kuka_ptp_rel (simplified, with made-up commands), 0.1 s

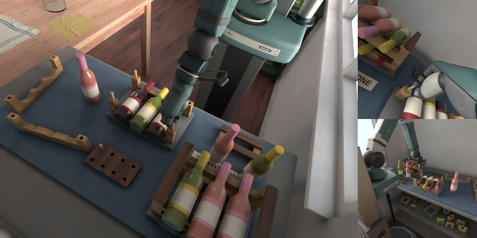R joints 6 31 130 -17 2, 522 -30 937, -2 2 -100, 99 -12 -3, 0, tips 15 37 125, 16 58 126, 7 45 66. Torso joints 718. Base. Camera 839 97 1427, -56 -19 -81, -49 86 13

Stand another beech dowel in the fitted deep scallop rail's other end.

PTP_REL {A1 -0.03, A2 0.12, A3 -0.01, A4 -0.12, A5 0.03}
